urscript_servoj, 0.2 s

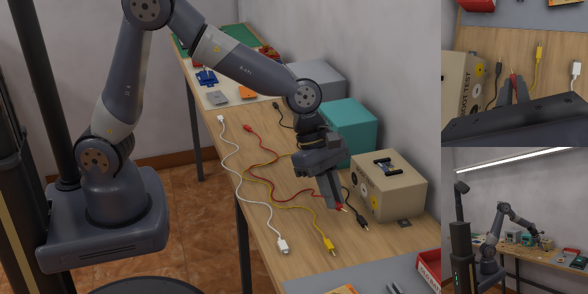R joints 22 32 89 -26 43 61, 507 -251 52, 17 -39 -90, -92 -40 0, 12. Torso joints 371. Base. Camera 167 -1000 674, 13 85 -51, 98 -20 -8
servoj([0.3807, 0.5516, 1.5572, -0.4549, 0.7552, 1.0687])
rq_move(228)
set_torso([0.371])
set_base([0.000, 0.000, 0.0000])

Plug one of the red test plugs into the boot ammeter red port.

servoj([0.3018, 0.4774, 1.6419, -0.4239, 0.7083, 0.9543])
rq_move(255)
set_base([0.000, 0.000, -0.0002])
